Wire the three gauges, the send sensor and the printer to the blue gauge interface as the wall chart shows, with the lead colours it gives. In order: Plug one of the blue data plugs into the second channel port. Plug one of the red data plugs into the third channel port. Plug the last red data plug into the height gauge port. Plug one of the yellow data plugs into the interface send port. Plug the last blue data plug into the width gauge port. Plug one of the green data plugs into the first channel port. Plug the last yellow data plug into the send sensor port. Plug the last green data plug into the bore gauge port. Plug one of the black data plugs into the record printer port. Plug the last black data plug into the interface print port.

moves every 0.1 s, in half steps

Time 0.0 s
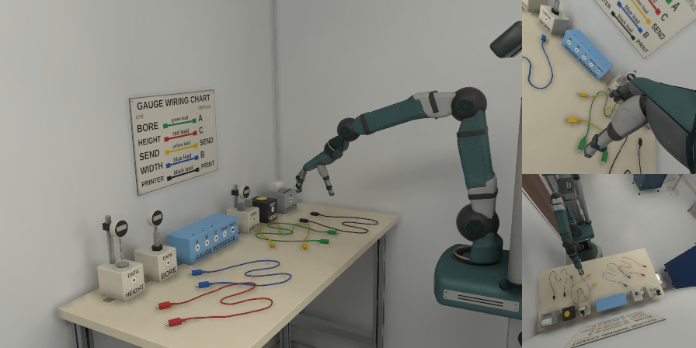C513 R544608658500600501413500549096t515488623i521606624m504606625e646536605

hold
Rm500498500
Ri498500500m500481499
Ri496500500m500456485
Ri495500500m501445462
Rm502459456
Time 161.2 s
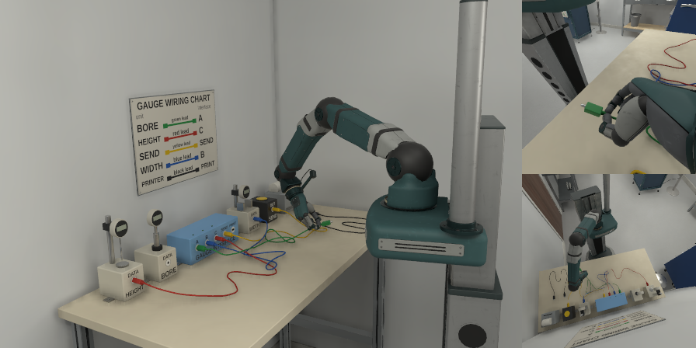C513 R548642664567574496466525409000t517536607i520549608m507545563e554541635

R483476492531540477500t502515492i503487490
R483476492531540477500t502517490i503485488
R485476492530542479500t503519488i504483486
R485476492530544481500t503521487i504482485
R485476492527544482500t504523485i505480483
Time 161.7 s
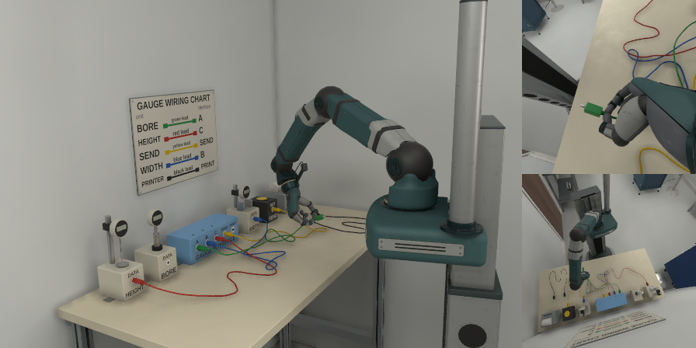C513 R544636661578561487445556438000t517536607i520549607m507545563e554532630

R487476493527544482500
R487476493527546484500
R487476493526548486500t504522485
R487476495526548486500
R487476495524548487500
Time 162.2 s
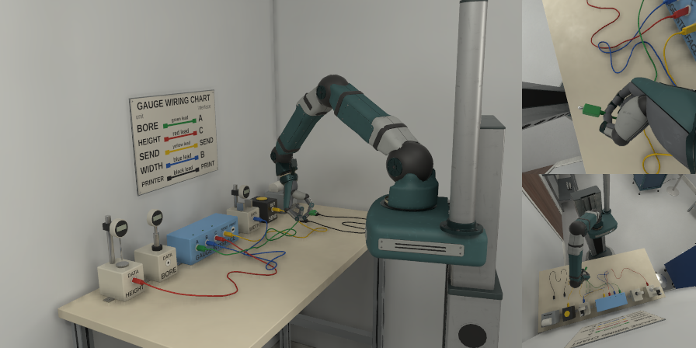C513 R540629658577555468438575479000t517537606i520548607m507545562e555524626

R487476493523550489500
R482480489523550489500
R477484484525550492500t504519488i504483486
R472490479525550492500t506521487i505482484
R469492476522550493500t506521486
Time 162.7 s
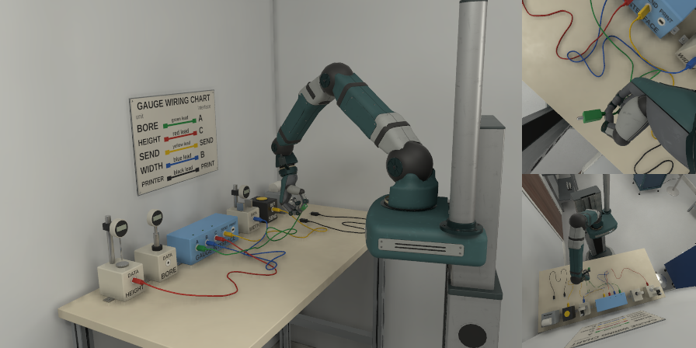C513 R534625654563558449446581524000t515539605i520548607m507545562e557516620

R465496475522550495500
R462496472523552498500
R462498470521552499500
R464498470521552499500
R462498470520552501500
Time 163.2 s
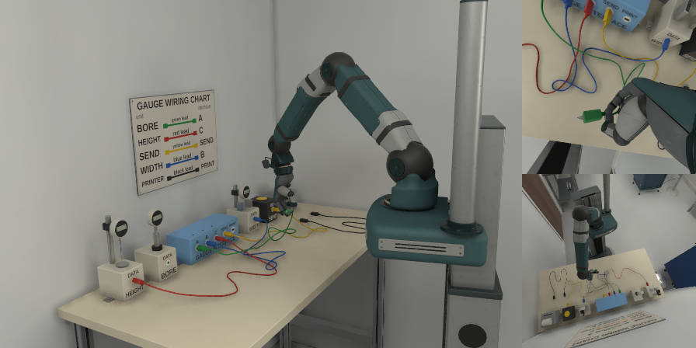C513 R523625646538567437468574560000t515539605i520548607m507545562e557509612

R460496470519554505500
R463496468517554504500t506521486
R463498466515554506500
R461498466514554510500
R460498463514554512500
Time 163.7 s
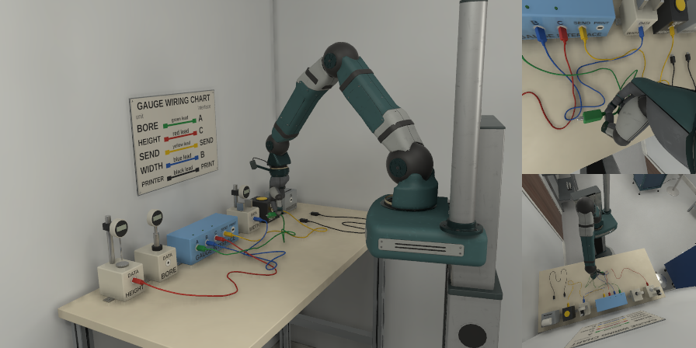C513 R511624637504578438499562578000t515539605i520548607m507545562e557502603

R458498461511554513500t505518489i504484487
R454500460509552515500t505514492i503487490m500501499
R442500453508548516500t504510495i502490493
R430500443506542518500t504511494i502490492
R423500438502534517500t505514492i503487490
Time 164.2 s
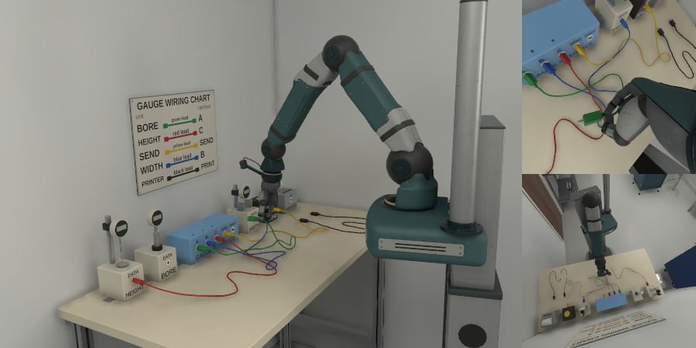C513 R496624626468581451527558577000t514538606i520548608m507546562e555499594

R421500437501526515500t505512493i502489491
R419502437499520514500t505514492i503487490m500499501
R419502437499518514500t506516491i504486488
R419502435497518514500t506518489i504484486
R421504437496520516500t507520487i505482484
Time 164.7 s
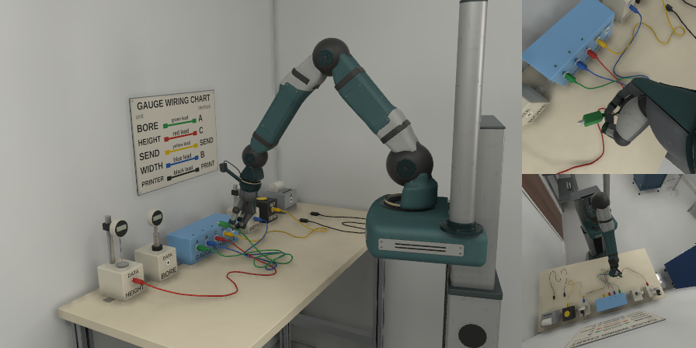C513 R475625610449575458534562571000t514538606i520548608m507545562e547501586

R421514437494520515500t507522485i505481482
R423526438492518515500t507520487i505482484
R426538442493518513500t507522485i505481482
R430550450493518513500
R435564463493516511500
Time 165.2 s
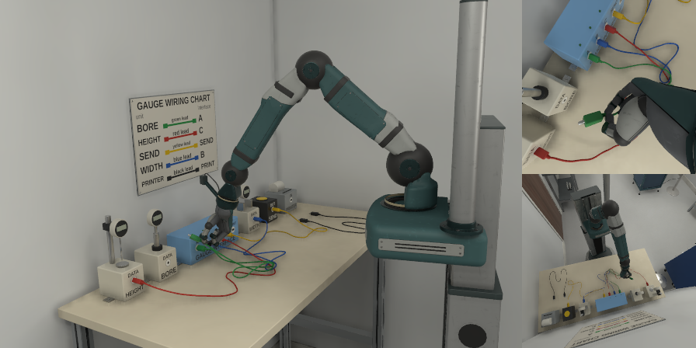C513 R454632595434566464538570560000t514538606i520548608m507545562e535510580

R440570477494512509500
R450568496497508505500
R462558511
R475544517500502502500
R484530513500502500500
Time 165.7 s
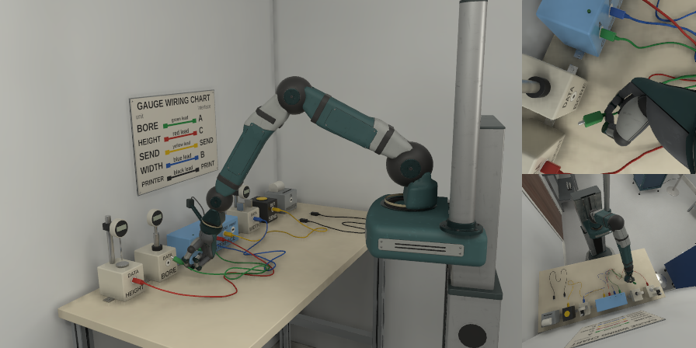C513 R442648594429563467539573556000t514538606i520548608m507545562e523525580

R492516508t507520487i505482484
Rt506516490i504485487m500501499
Rt506513493i503488491
R502500500t505510494i502490492
hold
